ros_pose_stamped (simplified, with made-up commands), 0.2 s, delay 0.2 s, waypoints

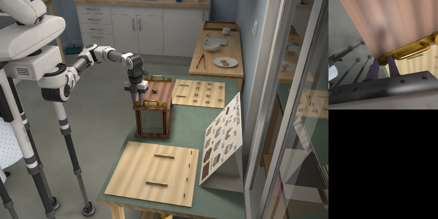R 568 171 218, 0 0 -100, 99 -10 0, 25. Base. Camera 966 -986 965, -18 82 -55, 98 21 -1
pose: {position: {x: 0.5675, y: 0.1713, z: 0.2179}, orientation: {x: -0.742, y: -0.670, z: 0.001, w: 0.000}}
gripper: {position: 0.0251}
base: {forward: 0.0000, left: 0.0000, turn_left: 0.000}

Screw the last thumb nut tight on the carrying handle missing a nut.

pose: {position: {x: 0.5691, y: 0.1736, z: 0.2179}, orientation: {x: -0.957, y: -0.289, z: 0.002, w: 0.001}}
gripper: {position: 0.0141}
base: {forward: 0.0002, left: 0.0002, turn_left: 0.000}
